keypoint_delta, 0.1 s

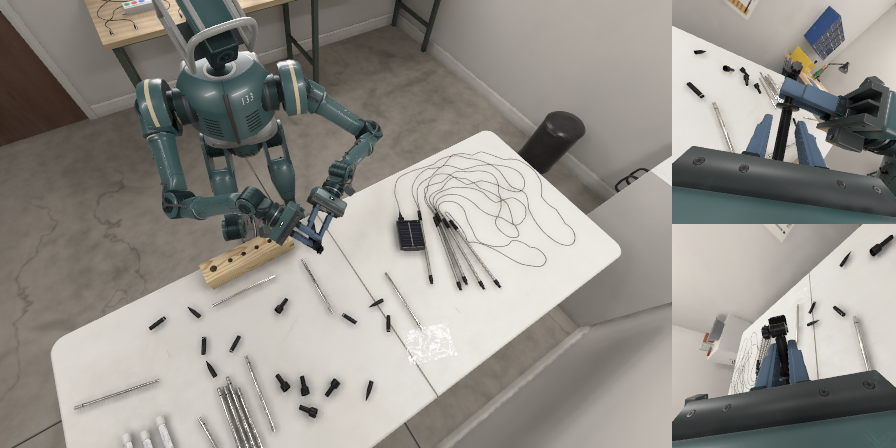R -26 801 390, 84 38 -38, -54 64 -55, 12. L -30 826 437, -36 19 -91, -84 -50 23, 33. Base. Camera 1770, 3 87 49, 100 -4 0

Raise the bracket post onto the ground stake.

R500500500494507494507491507 L500500499493497503507505499 B500500500
